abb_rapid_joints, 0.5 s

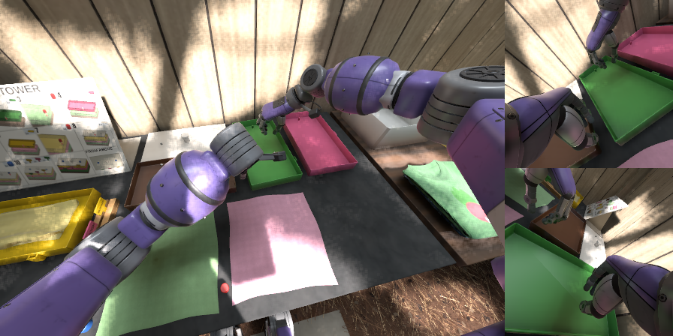R joints 114 41 -102 66 124 -46 -68, 640 -183 83, 19 -2 -98, 28 96 3, 19, tips 15 30 124, 21 64 125, 4 64 125, -12 64 122. L joints 71 9 -58 111 10 -107 61, 477 -48 84, 0 0 -100, -100 0 0, 20, tips 15 -29 124, 21 -64 125, 4 -64 125, -13 -65 122. Torso joints 407. Base. Camera 169 -16 481, 61 -13 -78, -21 -98 0
T_ROB_R: MoveAbsJ [113.9,41.1,-101.6,66.4,124.1,-45.5,-68.3], vmax, fine, tool0;
T_ROB_R: g_MoveTo 19.1;
T_ROB_R: Set_thumb [15.2,29.9,124.2];
T_ROB_R: Set_index [21.1,64.1,125.3];
T_ROB_R: Set_middle [3.9,64.0,125.5];
T_ROB_R: Set_ring [-12.4,64.4,121.8];
T_ROB_L: MoveAbsJ [70.7,8.5,-58.5,111.3,9.7,-106.6,61.1], vmax, fine, tool0;
T_ROB_L: g_MoveTo 19.9;
T_ROB_L: Set_thumb [15.4,-29.3,124.4];
T_ROB_L: Set_index [20.9,-63.8,125.1];
T_ROB_L: Set_middle [4.1,-64.5,125.0];
T_ROB_L: Set_ring [-12.6,-65.0,121.8];
Set_torso [407.0];
Set_base [0.0,0.0,0.0];

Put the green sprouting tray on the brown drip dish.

T_ROB_R: MoveAbsJ [109.3,29.0,-93.5,31.0,132.1,-71.6,-105.1], vmax, fine, tool0;
T_ROB_R: g_MoveTo 19.3;
T_ROB_R: Set_thumb [15.1,29.7,124.3];
T_ROB_R: Set_index [21.1,64.0,125.0];
T_ROB_R: Set_middle [3.9,63.3,125.0];
T_ROB_R: Set_ring [-12.4,64.3,121.8];
T_ROB_L: MoveAbsJ [72.3,-1.6,-64.8,104.0,5.3,-110.0,68.8], vmax, fine, tool0;
T_ROB_L: g_MoveTo 20.2;
T_ROB_L: Set_thumb [15.5,-29.0,124.5];
T_ROB_L: Set_index [21.1,-63.7,125.6];
T_ROB_L: Set_middle [4.1,-64.5,124.9];
T_ROB_L: Set_ring [-12.6,-64.9,121.8];
